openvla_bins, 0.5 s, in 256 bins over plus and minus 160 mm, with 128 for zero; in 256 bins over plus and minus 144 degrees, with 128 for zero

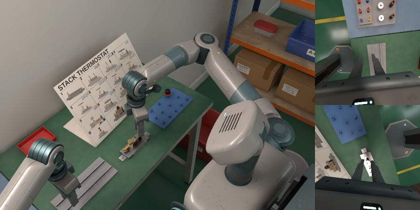R -73 102 1193, 1 67 74, 35 69 -63, 27. L -282 300 957, 1 67 74, -80 -44 41, 33. Base. Camera 1026, -1 -67 -74

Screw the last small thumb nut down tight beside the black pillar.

128 128 128 128 128 128 19 128 128 128 128 128 128 65 128 128 128
